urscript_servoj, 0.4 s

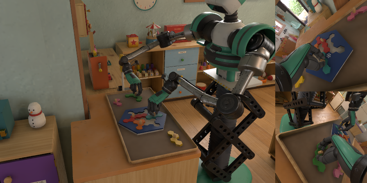R joints 61 54 -74 71 112 -81 -108, 452 -288 813, 1 1 -100, -44 90 0, 24, tips 15 27 124, 24 67 125, 7 67 125, -10 40 66, -22 39 59. L joints 39 23 -70 109 2 -89 75, 430 -2 823, 5 1 -100, -100 -8 -5, 6, tips 15 -35 125, 24 -55 126, 6 -57 126, -10 -41 63, -21 -39 57. Torso joints 288. Base. Camera 819 1051 1485, -24 -87 -43, -96 28 -2
servoj([1.0732, 0.9399, -1.2910, 1.2465, 1.9610, -1.4209, -1.8810]) # right
rq_move(190) # right
set_thumb([0.015, 0.027, 0.124]) # right
set_index([0.024, 0.067, 0.125]) # right
set_middle([0.007, 0.067, 0.125]) # right
set_ring([-0.010, 0.040, 0.066]) # right
set_little([-0.022, 0.039, 0.059]) # right
servoj([0.6870, 0.4050, -1.2187, 1.9109, 0.0393, -1.5555, 1.3057]) # left
rq_move(239) # left
set_thumb([0.015, -0.035, 0.125]) # left
set_index([0.024, -0.055, 0.126]) # left
set_middle([0.006, -0.057, 0.126]) # left
set_ring([-0.010, -0.041, 0.063]) # left
set_little([-0.021, -0.039, 0.057]) # left
set_torso([0.288])
set_base([0.000, 0.000, 0.0000])

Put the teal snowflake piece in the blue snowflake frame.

rq_move(227) # right
set_thumb([0.015, 0.035, 0.124]) # right
set_index([0.024, 0.061, 0.125]) # right
set_middle([0.007, 0.058, 0.125]) # right
set_little([-0.021, 0.039, 0.059]) # right
rq_move(223) # left
set_thumb([0.015, -0.032, 0.125]) # left
set_index([0.024, -0.058, 0.126]) # left
set_middle([0.006, -0.061, 0.126]) # left
set_base([0.000, 0.000, -0.0003])
